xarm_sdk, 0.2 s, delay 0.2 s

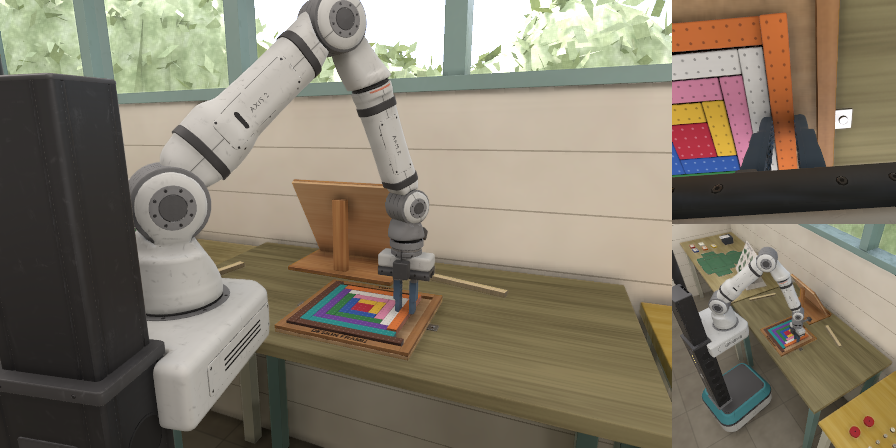R 366 -345 35, 0 0 -100, -21 -98 0, 19. Base. Camera -539 -412 440, 94 23 -24, 23 -97 -2
arm.set_servo_cartesian([365.5, -345.2, 34.6, 179.9, -0.1, -12.0])
arm.set_gripper_position(151)
base.move(0.0, 0.0, 0.0)

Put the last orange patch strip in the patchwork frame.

arm.set_servo_cartesian([365.8, -345.9, 34.7, 179.9, -0.1, -11.9])
arm.set_gripper_position(270)
base.move(0.1, 0.0, 0.0)
